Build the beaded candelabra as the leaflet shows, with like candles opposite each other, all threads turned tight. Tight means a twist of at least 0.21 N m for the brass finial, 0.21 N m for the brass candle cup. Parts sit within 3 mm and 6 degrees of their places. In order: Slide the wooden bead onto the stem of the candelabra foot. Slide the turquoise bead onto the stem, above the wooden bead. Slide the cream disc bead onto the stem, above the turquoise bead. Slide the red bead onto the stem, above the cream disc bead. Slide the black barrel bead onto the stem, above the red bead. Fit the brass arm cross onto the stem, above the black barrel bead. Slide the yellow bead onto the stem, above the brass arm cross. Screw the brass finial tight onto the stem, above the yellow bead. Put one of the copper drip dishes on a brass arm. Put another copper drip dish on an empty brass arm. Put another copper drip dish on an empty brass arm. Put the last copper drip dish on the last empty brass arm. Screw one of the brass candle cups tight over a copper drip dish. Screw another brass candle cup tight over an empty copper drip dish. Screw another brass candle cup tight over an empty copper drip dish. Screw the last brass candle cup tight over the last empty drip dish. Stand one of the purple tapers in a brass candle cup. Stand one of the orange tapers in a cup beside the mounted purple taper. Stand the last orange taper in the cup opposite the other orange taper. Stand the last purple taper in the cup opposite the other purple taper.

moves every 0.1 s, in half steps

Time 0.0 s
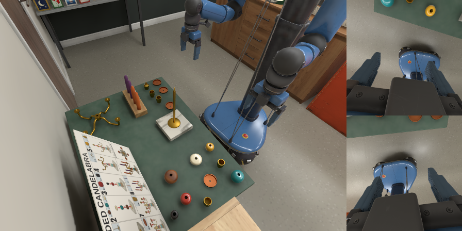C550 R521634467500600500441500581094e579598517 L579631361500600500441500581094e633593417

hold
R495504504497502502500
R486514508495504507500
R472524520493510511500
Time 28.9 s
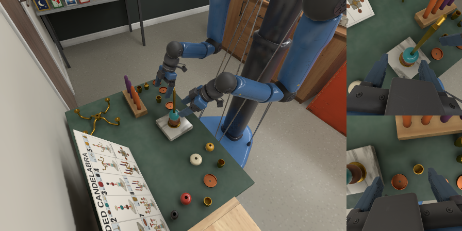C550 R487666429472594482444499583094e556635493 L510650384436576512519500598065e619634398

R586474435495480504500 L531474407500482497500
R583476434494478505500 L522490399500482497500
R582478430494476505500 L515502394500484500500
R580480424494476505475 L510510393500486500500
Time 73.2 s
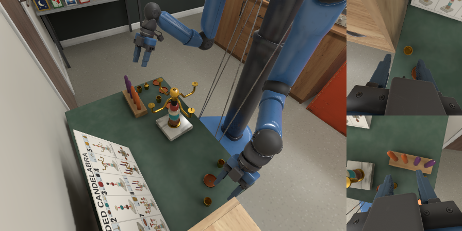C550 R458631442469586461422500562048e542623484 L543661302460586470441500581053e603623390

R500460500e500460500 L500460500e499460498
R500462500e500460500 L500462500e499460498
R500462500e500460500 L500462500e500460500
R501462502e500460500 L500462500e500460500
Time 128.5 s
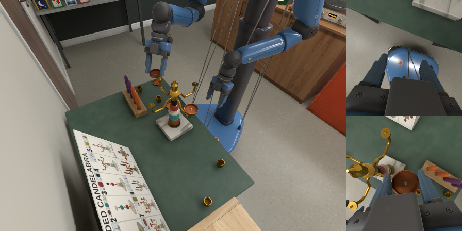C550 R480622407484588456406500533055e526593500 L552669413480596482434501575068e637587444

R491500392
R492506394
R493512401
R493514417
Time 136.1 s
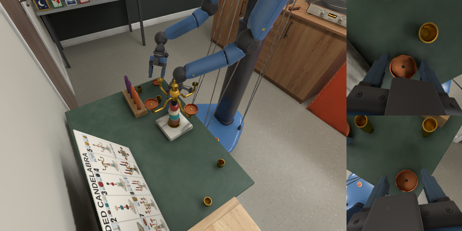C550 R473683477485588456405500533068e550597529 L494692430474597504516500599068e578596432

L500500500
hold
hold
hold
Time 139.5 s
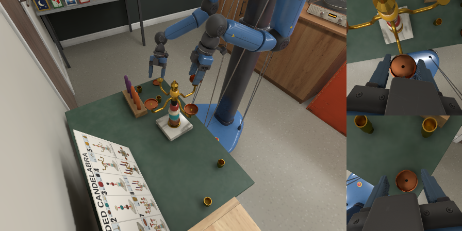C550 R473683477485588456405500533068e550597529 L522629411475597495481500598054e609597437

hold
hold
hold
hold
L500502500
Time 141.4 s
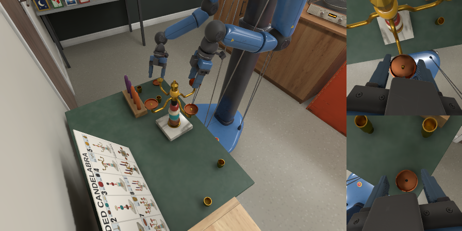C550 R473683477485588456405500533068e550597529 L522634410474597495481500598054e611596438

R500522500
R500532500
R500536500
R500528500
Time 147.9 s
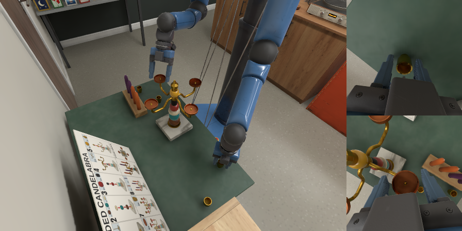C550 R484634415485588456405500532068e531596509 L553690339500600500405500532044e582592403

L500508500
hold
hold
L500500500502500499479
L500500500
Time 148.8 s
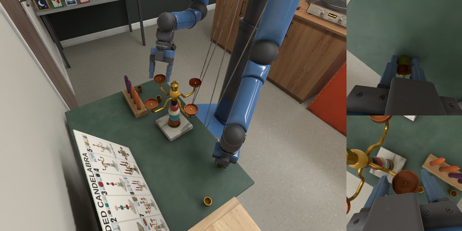C550 R484634415485588456405500532068e532596510 L553690339500600500405500532030e581591402

hold
hold
L500500500500500500490
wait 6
R503486510504494499500 L500484500500498500500
R507474522508486497500 L498464501500494500500
R511468540510478497500 L486438508500484500500
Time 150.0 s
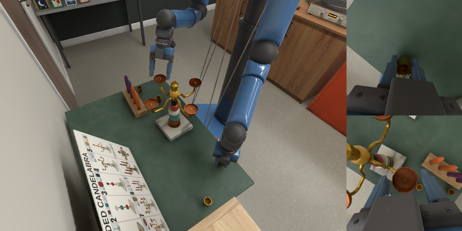C550 R485631417488590457404500528068e531596510 L553687339500600500405500531030e583592404

R514470553513472497500 L474416515500474500500
R514488560514468499500 L460406517497468500500
R510514561514466499475 L448406518496466501500
R502542557514466499500 L439410520496464501500
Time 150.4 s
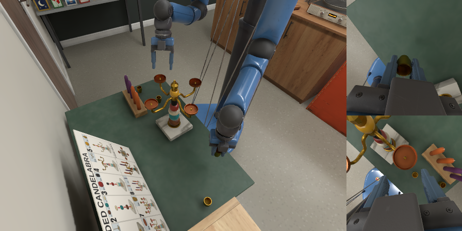C550 R488629430498594465400500505068e532597513 L545667343500600498400501509030e584595412

R497562551516468500500 L432416518497464500500
R491574540517468502500 L426420516497466500500
R485580530517468502500 L421424516497466500500
R485582520515468503500 L417430517498464501500
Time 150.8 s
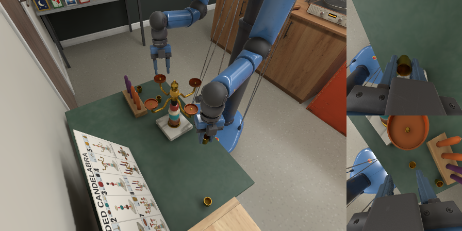C550 R486644439505597477402500479043e532597515 L529650347502600495402501482030e579594412

R483582511515468506500 L414436520498466501500
R482582504515468506500 L410442525500466500500
R483580498512468506500 L410446531501466502500
R482578494511468507500 L410450538502466503500
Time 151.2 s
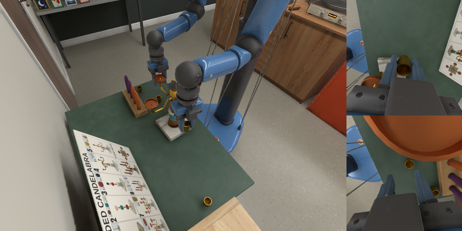C550 R482663440506599489410500456043e528595509 L510637353503600495410500457030e567590408

R485572491512468508500 L412456547504468502500
R489564493513470510500 L415460554504468502500
R492554496510472510500 L418462560504468505500
R496540498505484506500 L424468565504468505500
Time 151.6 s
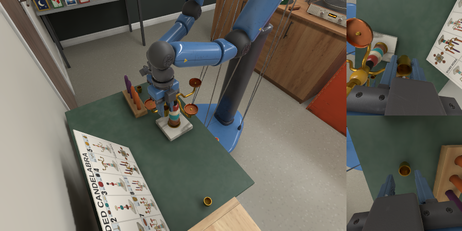C550 R479678438501600499423500436043e523593500 L491628364502600498423500436030e556585408

R500528500502494503500 L431474567504470505500
R501514502 L448488557502478503500
L467504542501484502500
L483514521
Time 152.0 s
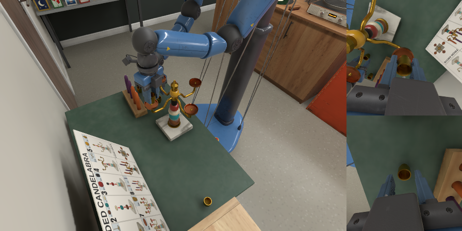C550 R479682438500600500425500434043e522592499 L479626377500600500436500423030e550582411

L495518507
hold
L502504499
L500500500500498500500
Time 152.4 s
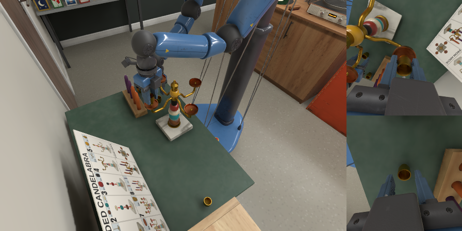C550 R479682438500600500425500434043e522592499 L478628377500600500437500423030e550582411

hold
hold
hold
hold
L500500503
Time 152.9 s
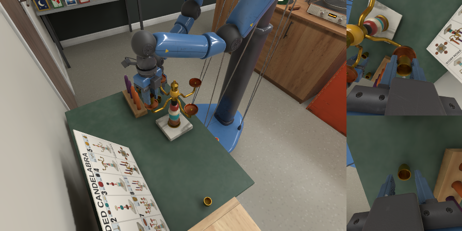C550 R479682438500600500425500434043e522592499 L478628378500600500437500422030e550582411

L500504503
L501508502
L500510500
L500508500
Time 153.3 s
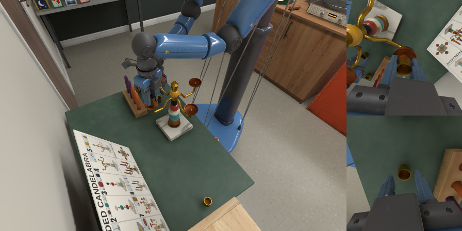C550 R479682438500600500425500434043e522592499 L478630378500600500437500422030e550582411

L500504500
hold
hold
L501502502500528500500
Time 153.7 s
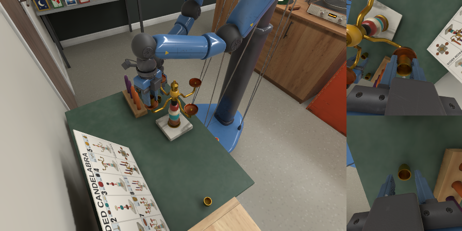C550 R479681438500600500425500434043e522592499 L478630378500600500435500424030e550582411

L501500502500558500500
L501500502500582500500
L501500502500598500500
L501500502500604500500
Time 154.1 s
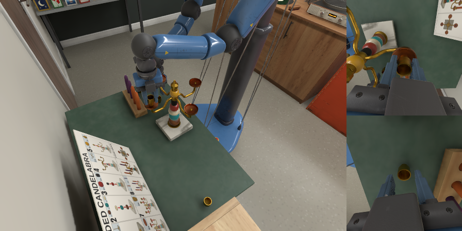C550 R479682438500600500425500434043e522592499 L478630378500600500402500479030e550582411

L501500502500606500500
L501500502500608500500
L501500502500608500500
L501500502500606500500
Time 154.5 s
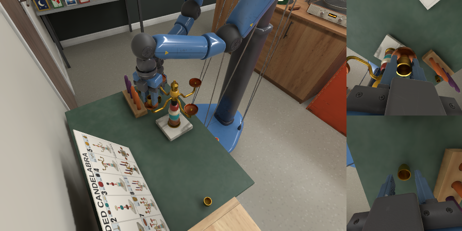C550 R479682438500600500425500434043e522592499 L478630378500600500417500556030e550582411

L503500500500606500500
L503500500500606500500
L504500502500606500500
L503500500500606500500
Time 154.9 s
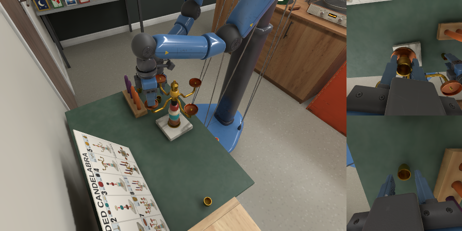C550 R479682438500600500425500434043e522592499 L478630378500600500484500599030e550582411

L503500500500606500500
L503500500500606500500
L503500500500606500500
L503500500500606500500
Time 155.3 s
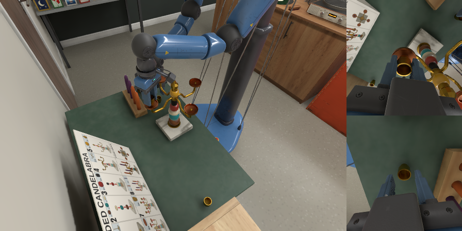C550 R479682438500600500425500434043e522592499 L478630378500600500560500580030e550582411

L504500499500606500500
L504498499500606500500
L504498499500606500500
L502500499500606500500
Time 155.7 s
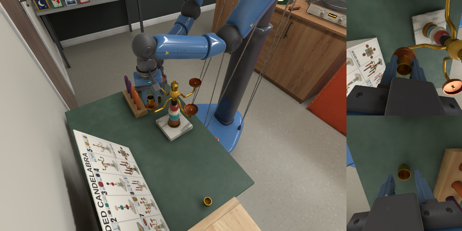C550 R479682438500600500425500434043e522592499 L478630378500600500599500512030e550583411

L502500499499608498500
L502500499500608500500
L502500499500604500500
L502500499500592500500
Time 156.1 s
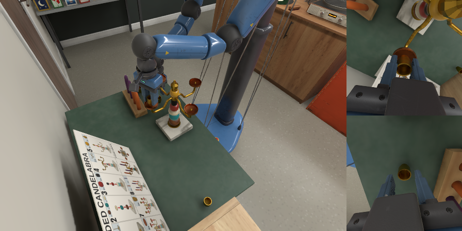C550 R479682438500600500425500434043e522592499 L478630378500600500578500437030e550582411

L502498499500574500500
L502498499500542500500
L502498499500514500500
hold
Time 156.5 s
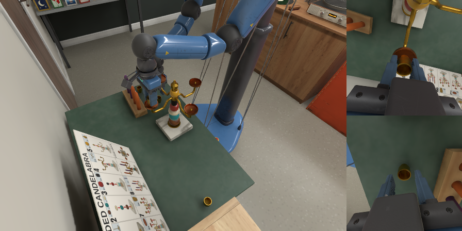C550 R479682438500600500425500434043e522592499 L478630378500600500559500419030e550582411

hold
L500500500500480500510
L500500500500458500509
L502500499500430500500
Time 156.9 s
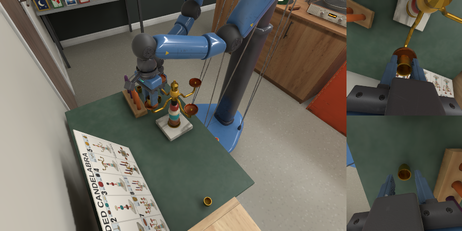C550 R479681438500600500425500434043e522592499 L478630378500600500575500434033e550582411

L502500499500408500500
L500500500500400500500
L498500501500396500500
L501500502500396500500
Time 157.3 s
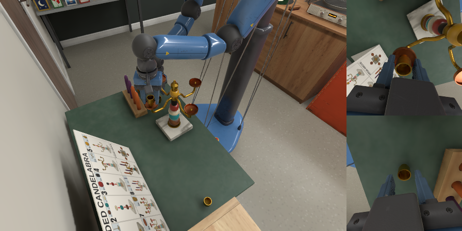C550 R479682438500600500425500434043e522592499 L478631378500600500600500505039e550582411

L501500502500398500500
L500500500500396500500
L500500500500396500500
L500498500502396499500
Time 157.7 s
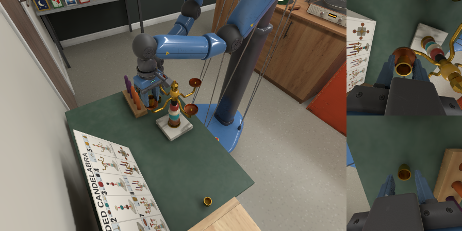C550 R479681438500600500425500434043e522592499 L478631378500600500567500574039e550583411

L500498500502396499500
L500500500500398500500
L500500500500398500500
L501498502500396500500
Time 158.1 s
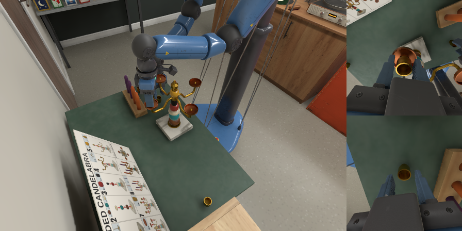C550 R479682438500600500425500434043e522592499 L478631378500600500495500600039e550582411

L501498502500396500500
L500500500500398500500
L500500500500396500500
L500500500500396500500
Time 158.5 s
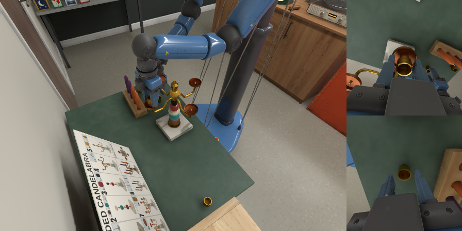C550 R479682438500600500425500434043e522592499 L478631378500600500425500567039e550582411

L500500500500398500500
L500498500500398500500
L500498500500396500500
L500500500500396500500
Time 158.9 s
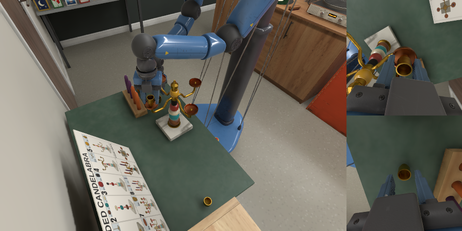C550 R479681438500600500425500434043e522592499 L478631378500600500400500494039e550582411

L500500500500396500500
L500498500500396500500
L501498502500396500500
L501500502500398500500
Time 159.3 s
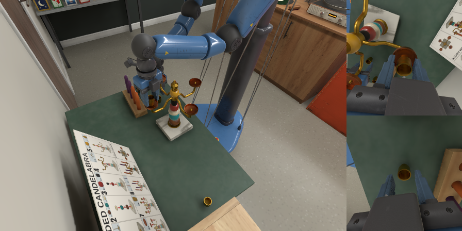C550 R479682438500600500425500434043e522592499 L478631378500600500434500425039e550582411

L500500500498398501500
L500500500498396501500
L500500500500400500481
L500500500500418500500
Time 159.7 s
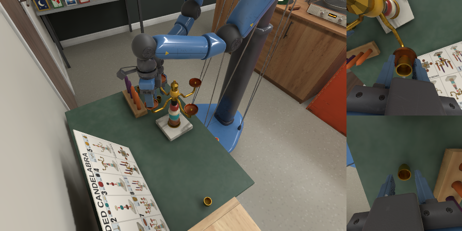C550 R479681438500600500425500434043e522592499 L478631378500600500503500400039e550582411

L500498500500442500500
L501498502500486500500
L501498502500530500500
L501498502500568500500
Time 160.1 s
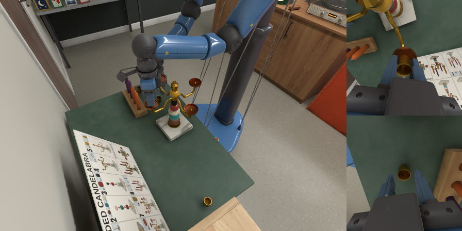C550 R479682438500600500425500434043e522592499 L478631378500600500503500400029e550582411

L501498502500592500500
L501498502500602500500
L501498502500604500500
L501498502500604500500
